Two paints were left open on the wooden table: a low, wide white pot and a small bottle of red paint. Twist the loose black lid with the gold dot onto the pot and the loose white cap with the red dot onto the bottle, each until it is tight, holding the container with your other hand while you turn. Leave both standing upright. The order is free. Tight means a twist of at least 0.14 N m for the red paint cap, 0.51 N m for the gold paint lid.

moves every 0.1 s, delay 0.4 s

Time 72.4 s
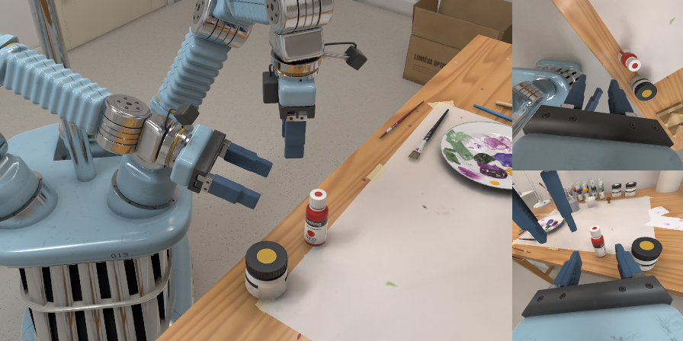C541 R504647411592532476475501403063e378616459 L515638424501600500505500400042e485614489

hold
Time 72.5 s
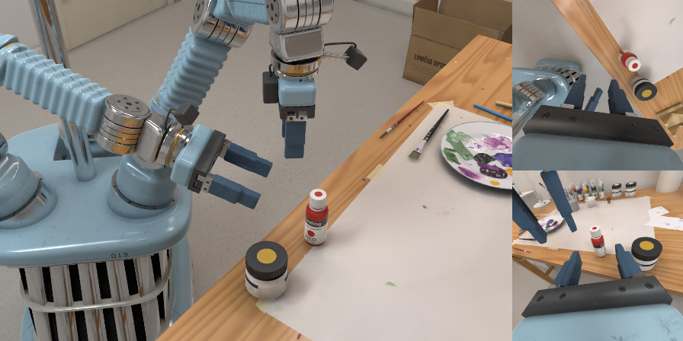C541 R504647411592532476475501403063e378616459 L515638424501600500505500400042e485614489

done
